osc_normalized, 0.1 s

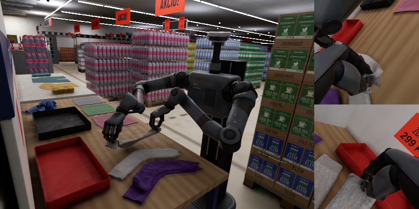R 677 -93 107, 24 11 -96, 88 39 27, 0, tips 17 42 121, 25 58 124, 6 57 123, -13 53 121. L 410 -88 108, 0 -1 -100, -90 44 0, 0, tips 17 -42 122, 24 -57 124, 6 -56 123, -13 -52 121. Base. Camera 1026 654 537, -61 -74 -29, -78 63 4

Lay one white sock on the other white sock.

[0.002, 0.077, -0.012, 0.012, -0.014, 0.006, 1.00, 0.000, 0.000, 0.000, 0.000, 0.000, 0.000, 0.000, 0.000, 0.000, 0.000, 0.000, 0.000, 0.000, 0.073, -0.017, 0.000, 0.000, 0.000, 1.00, 0.000, 0.000, 0.000, 0.000, 0.000, 0.000, 0.000, 0.000, 0.000, 0.000, 0.000, 0.000, 0.000, 0.000, 0.000]
